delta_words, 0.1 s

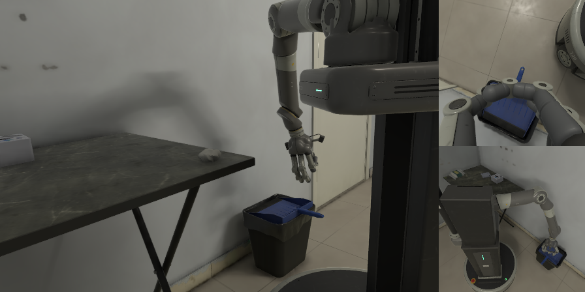R 365 428 1283, 32 95 3, -49 19 -85, 64, tips 0 -39 176, 30 -25 119, 0 49 179, -30 45 178. Camera 938, -1 22 98, 100 6 0

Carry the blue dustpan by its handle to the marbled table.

R down 19t500500500i500500501m500500500r500500500
